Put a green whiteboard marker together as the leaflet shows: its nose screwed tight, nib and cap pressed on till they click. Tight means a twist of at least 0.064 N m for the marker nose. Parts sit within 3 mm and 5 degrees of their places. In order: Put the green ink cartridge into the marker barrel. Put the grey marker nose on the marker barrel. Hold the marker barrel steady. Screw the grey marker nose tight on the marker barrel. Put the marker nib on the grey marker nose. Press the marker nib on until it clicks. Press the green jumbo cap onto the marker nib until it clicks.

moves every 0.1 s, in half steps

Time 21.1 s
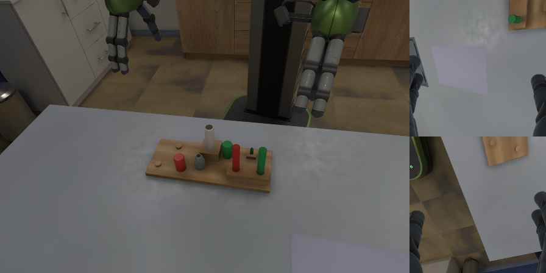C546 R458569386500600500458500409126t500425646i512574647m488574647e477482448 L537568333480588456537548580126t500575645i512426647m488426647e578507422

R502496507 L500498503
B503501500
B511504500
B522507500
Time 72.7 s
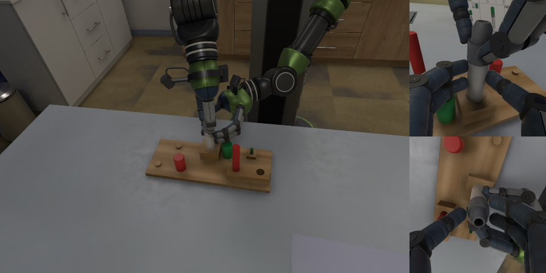C546 R493601359500600500485500599028t500477645i512522647m488522647e498538462 L495612361444516419418500557017t500517645i512482646m488483646e586541436

R503500503500414500500i500502500
R503500503500388500500
R503498500498374499500
R503496500498370499500
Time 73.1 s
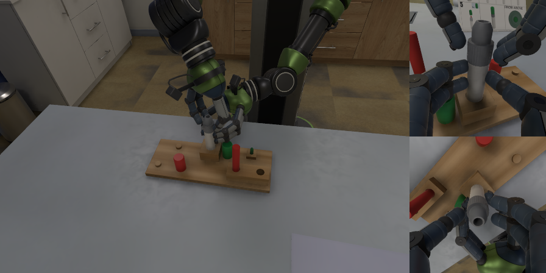C546 R494601359499600500428499570031t500476645i512524647m488523647e495536457 L495612361444516419418500557017t500517645i512482646m488483646e586541436

R502496501498370499500
R502496501498370499500
R500498503501370498500
R500496503501368498500
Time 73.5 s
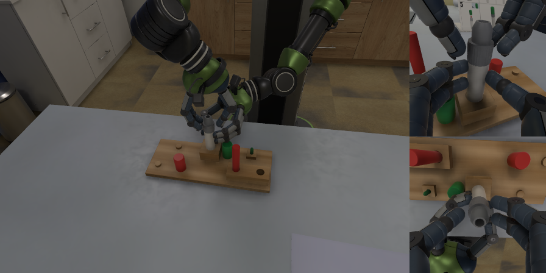C546 R494601359499600499400499500031t500476645i512524647m488523647e492529445 L495612361444516419418500557017t500517645i512482646m488483646e586542436

R502496504503368500500
R502496504503370500500
R502496504502370501500 Li500512496
R501496506502370501500
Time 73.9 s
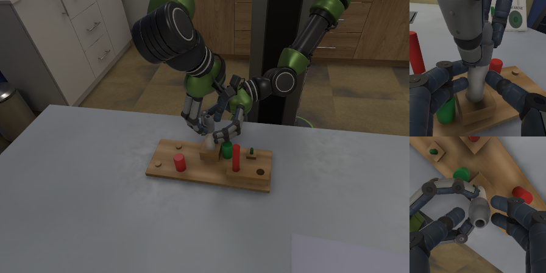C546 R494601359500600499429499429031t500476645i512524647m488523647e492517430 L495612361444516419418500557017t500517645i512482646m488483646e586542436

R501496506502370501500
R499496504502370501500
R499496504502372501500
R501496506502404501500
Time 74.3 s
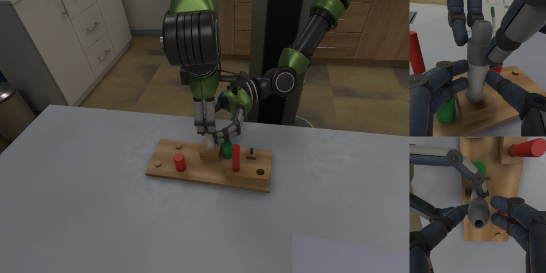C546 R494601359501600499498499400031t500476645i512524647m488523647e496506420 L495612361444516419418500557017t500517645i512482646m488483646e586542436

R501496506502446501500
hold
hold
R499498504
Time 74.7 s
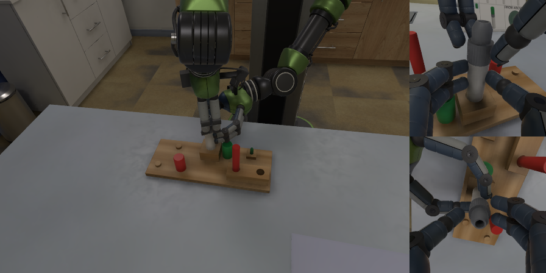C546 R494601359501600500513500401031t500476645i512524647m488523647e498506419 L495612361444516419418500557017t500517645i512482646m488483646e586542436

hold
hold
hold
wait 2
R501496506
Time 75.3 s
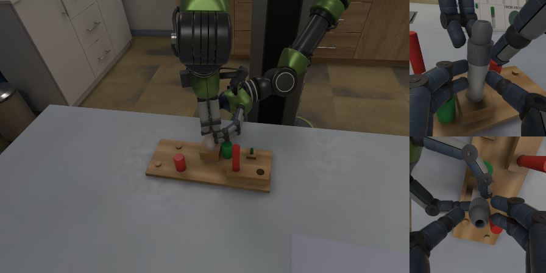C546 R493601359500600500512500401031t500476645i512524647m488523647e498506419 L495612361444516419418500557017t500517645i512482646m488483646e586542436

hold
hold
hold
Rt500502500i500497500m500498500
Rt500504500i500495500m500495500
